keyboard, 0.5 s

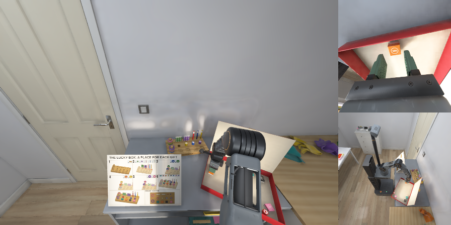R 303 738 460, 0 100 0, 48 0 88, 44. Base. Camera 808, 0 53 85, 100 0 0

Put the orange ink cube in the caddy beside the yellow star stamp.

> d1 f33 s1 i1
